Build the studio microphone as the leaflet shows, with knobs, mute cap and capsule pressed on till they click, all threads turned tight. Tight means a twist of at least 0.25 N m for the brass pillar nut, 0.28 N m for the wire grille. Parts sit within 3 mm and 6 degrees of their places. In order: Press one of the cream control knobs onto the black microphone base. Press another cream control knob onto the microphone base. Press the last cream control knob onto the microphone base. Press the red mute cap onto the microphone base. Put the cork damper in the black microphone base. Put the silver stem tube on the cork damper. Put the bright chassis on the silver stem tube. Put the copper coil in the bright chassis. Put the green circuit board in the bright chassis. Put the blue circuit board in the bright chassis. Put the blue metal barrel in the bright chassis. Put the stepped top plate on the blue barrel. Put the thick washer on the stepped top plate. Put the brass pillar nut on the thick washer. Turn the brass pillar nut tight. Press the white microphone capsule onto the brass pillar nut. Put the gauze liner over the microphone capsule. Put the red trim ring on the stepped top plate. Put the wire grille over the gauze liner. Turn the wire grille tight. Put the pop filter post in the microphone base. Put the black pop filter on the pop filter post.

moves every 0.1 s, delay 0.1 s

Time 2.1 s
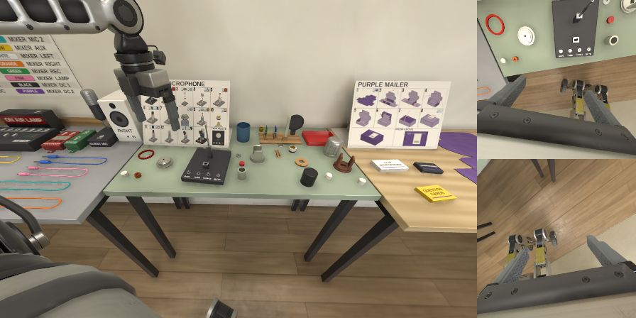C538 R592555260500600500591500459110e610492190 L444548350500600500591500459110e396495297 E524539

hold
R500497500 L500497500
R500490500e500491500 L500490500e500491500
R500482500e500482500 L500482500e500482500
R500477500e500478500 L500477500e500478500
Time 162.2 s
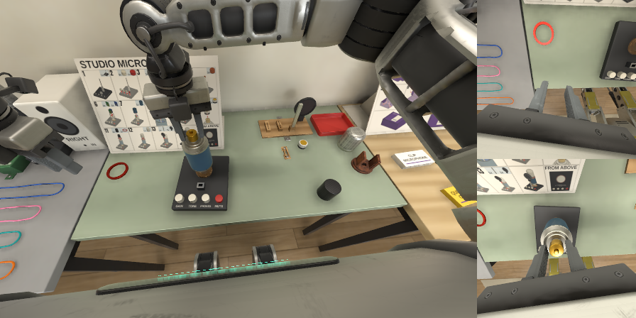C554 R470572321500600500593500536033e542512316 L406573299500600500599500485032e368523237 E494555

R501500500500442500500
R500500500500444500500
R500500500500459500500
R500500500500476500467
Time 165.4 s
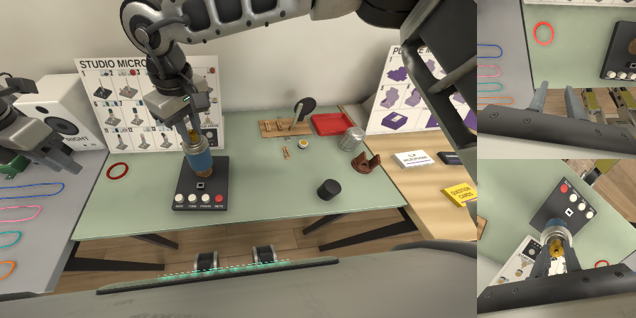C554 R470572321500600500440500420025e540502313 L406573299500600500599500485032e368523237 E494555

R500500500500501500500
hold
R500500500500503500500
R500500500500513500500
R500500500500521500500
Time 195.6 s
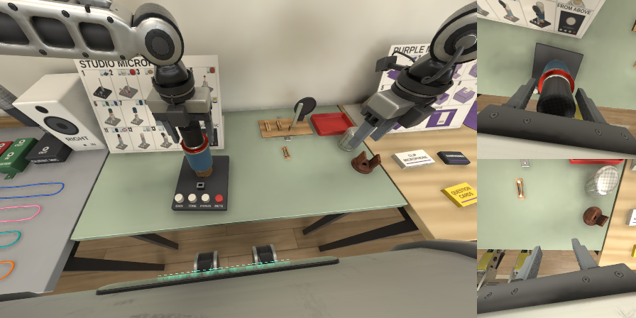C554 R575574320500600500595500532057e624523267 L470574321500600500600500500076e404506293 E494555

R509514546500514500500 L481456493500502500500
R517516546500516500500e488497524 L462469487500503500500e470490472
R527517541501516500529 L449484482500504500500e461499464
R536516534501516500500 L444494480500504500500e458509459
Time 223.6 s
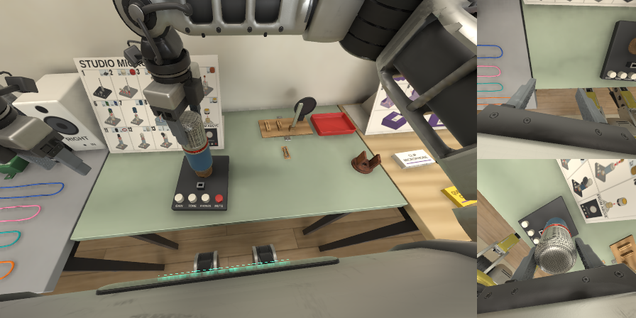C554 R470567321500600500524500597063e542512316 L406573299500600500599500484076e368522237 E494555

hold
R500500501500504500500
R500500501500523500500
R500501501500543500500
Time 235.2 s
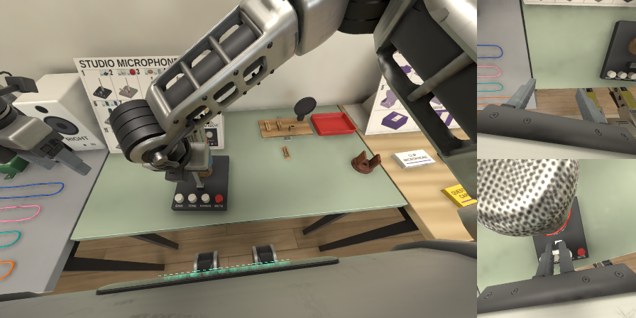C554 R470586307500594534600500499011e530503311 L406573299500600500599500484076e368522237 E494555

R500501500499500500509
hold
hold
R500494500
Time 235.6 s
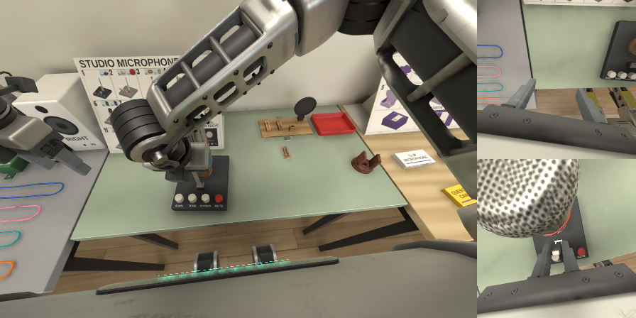C554 R470587307500594533600500500021e531503311 L406573299500600500599500484076e368522237 E494555

R500482500
R500472500
R500466500
R501458501
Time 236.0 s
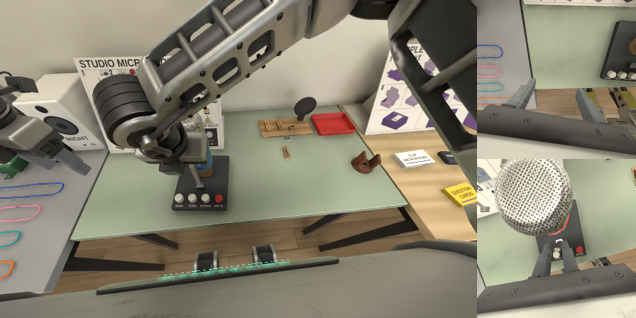C554 R470578307500594533600500499020e533499310 L406573299500600500599500484076e368522237 E494555

R501448501
R508446507
R520453516500499500500
R532467527499499500500
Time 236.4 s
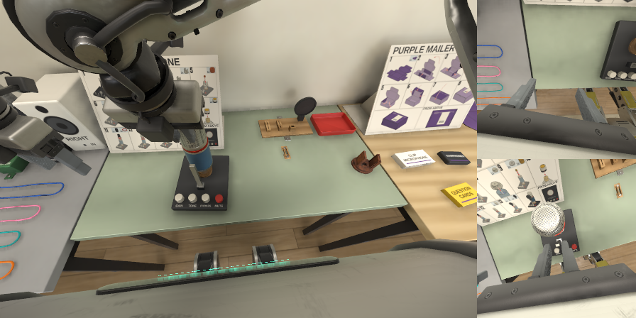C554 R472556309500594533600500500020e540490308 L406573299500600500599500484076e368522238 E494555

R540484534499499500500
R544495538499499500500e550506502
R546500539499498499500e549508499
R546500539499498499540
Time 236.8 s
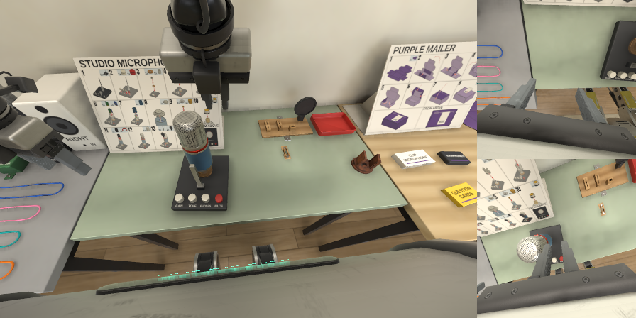C554 R488549322499595532600501501020e560490308 L406573299500600500599500484076e368522237 E494555

R546500539499499500540
R546500539499499500540
R546501539499499499540
R546501539499499499534
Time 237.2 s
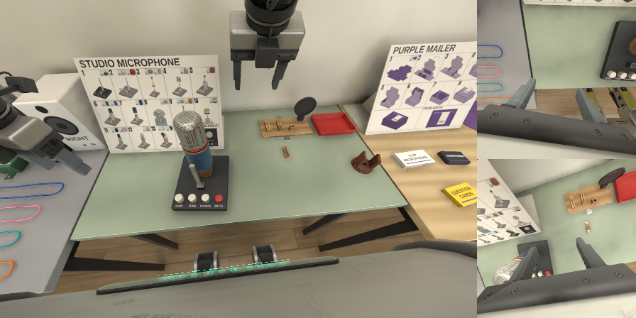C554 R510549341498596530600501504086e579496306 L406573299500600500599500484076e368522237 E494555

R546502538e526511491
R545507538500499500500e522511492
R544515537500499500500e517514495
R542524535499499499500
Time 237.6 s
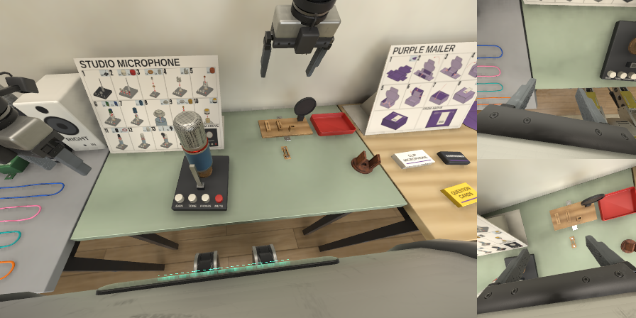C554 R528551356498596528600501506106e591502303 L406573299500600500599500484076e368523237 E494555

R539531533499499499500
R536535531500499500500
R535538530500499500500
R535538529500499500500
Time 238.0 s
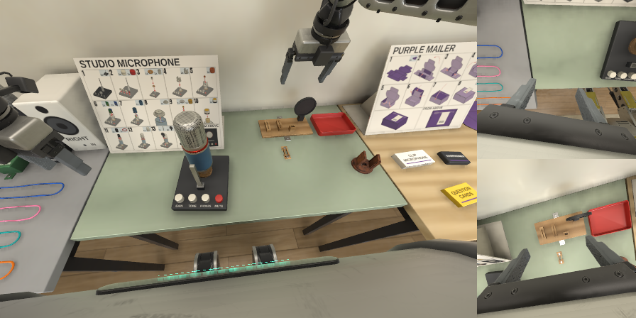C554 R547566372498596527600500508106e596510303 L406573299500600500599500484076e368523237 E494555

R533537529500499500500
R529532525500499500500
R521524518
R512514511
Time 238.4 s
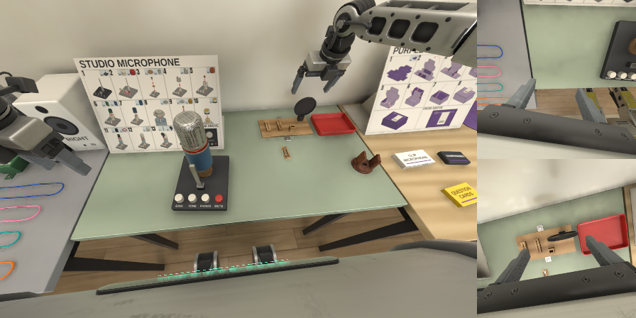C554 R561581383497597525600500509106e595519305 L406573299500600500599500484076e368523237 E494555

R504505505
hold
hold
R500500500
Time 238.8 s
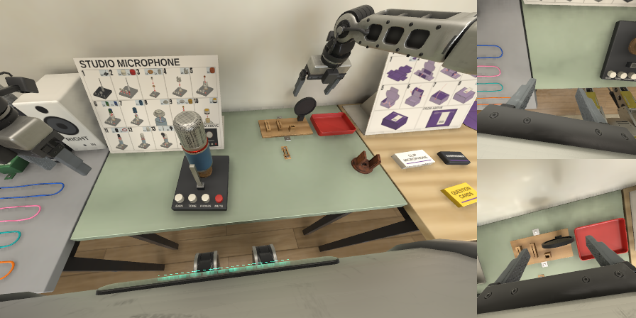C554 R564584385497597526600500509106e594521306 L406573299500600500599500484076e368522237 E494555

R500504501
R500512501500499499500
R500518501
R500520500
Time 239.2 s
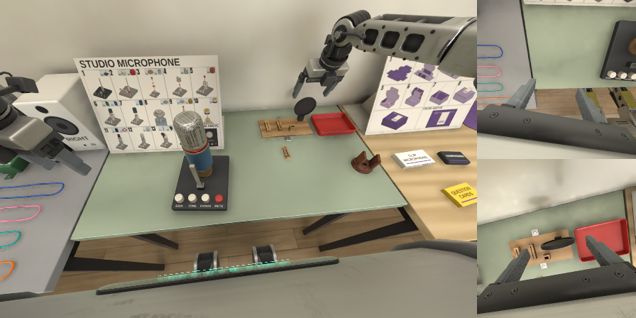C554 R563587386498597526599499510106e594522306 L406573299500600500599500484076e368522237 E494555

R500519500
R500519500
R500519500
R500518500
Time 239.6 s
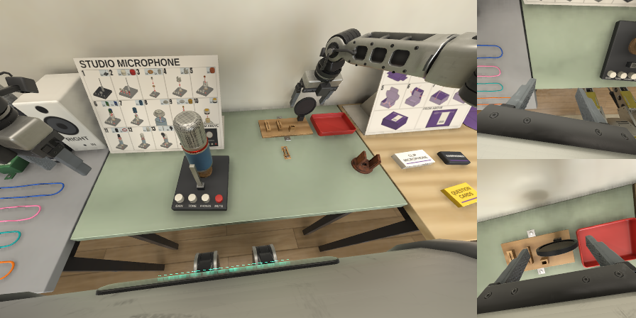C554 R563595386498597526599500510106e593526307 L406573299500600500599500484076e368522237 E494555

R500512500
R500506500
hold
hold
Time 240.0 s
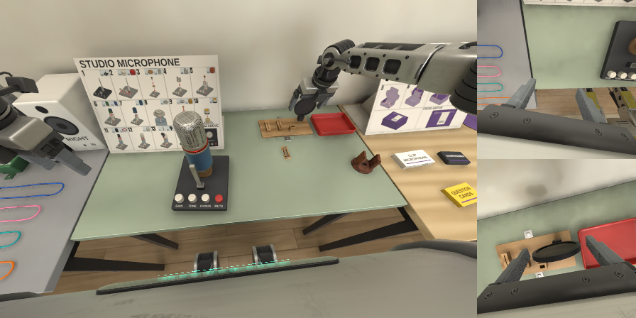C554 R564600386498597526599500510106e592528307 L406573299500600500599500484076e368522237 E494555

R500499500500500500460
R500499500500500500460
R500500500500500500460
R500500500500500500490
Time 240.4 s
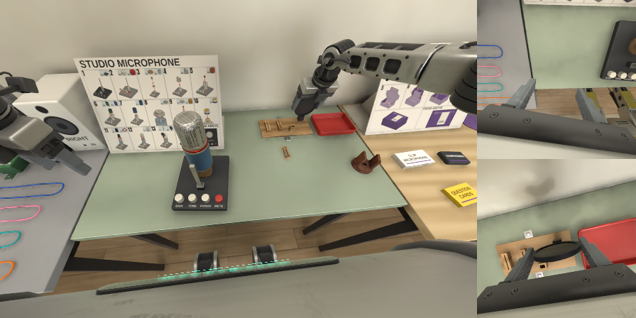C554 R564600386498597526599499510083e592528307 L406573299500600500599500484076e368522237 E494555

R500500500500500500490
R500500500500500500490
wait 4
R500492500e501492500
R500483500
R499478498
R499476495
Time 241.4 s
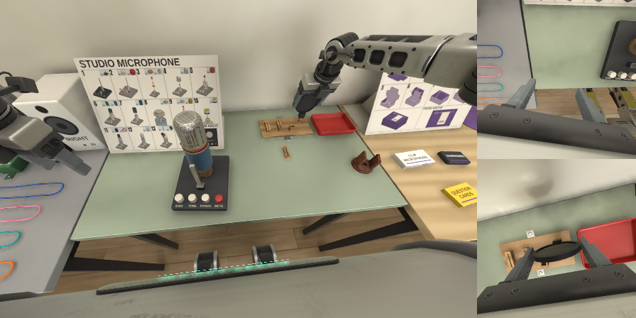C554 R563595386498596526599499510083e593526307 L406573299500600500599500484076e368522237 E494555

R497466490
R495455484499501500500
R493446480
R492443478
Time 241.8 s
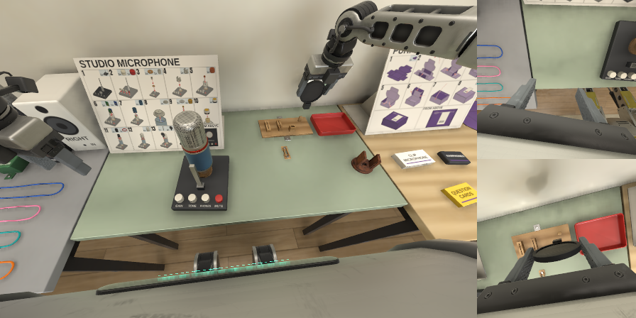C554 R562578380498597526600499509083e597519304 L406573299500600500599500484076e368522237 E494555

R491444476
R488447472500501501500
R481458464e509481486
R475470456499501500500e507482487
